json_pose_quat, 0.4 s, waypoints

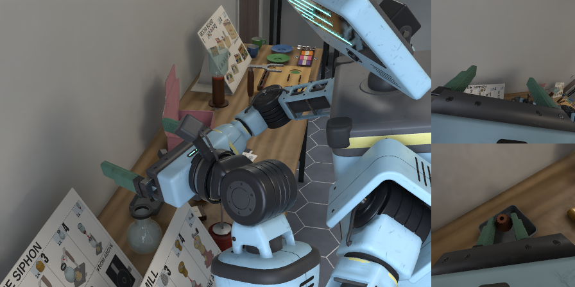R 648 -283 849, 75 -35 -56, -42 -91 2, 35. L 380 362 1400, 89 -46 -7, -44 -88 16, 110. Base. Camera 115 994 1792, 21 -84 -50, -97 -23 -2
{"right": {"position": [0.648, -0.283, 0.849], "rotation": [0.107, 0.864, -0.184, 0.456], "gripper": 0.035}, "left": {"position": [0.380, 0.362, 1.400], "rotation": [0.213, 0.722, -0.116, 0.648], "gripper": 0.110}, "base": [0.000, 0.000, 0.000]}

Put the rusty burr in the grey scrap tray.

{"right": {"position": [0.650, -0.282, 0.818], "rotation": [0.106, 0.864, -0.184, 0.456], "gripper": 0.025}}
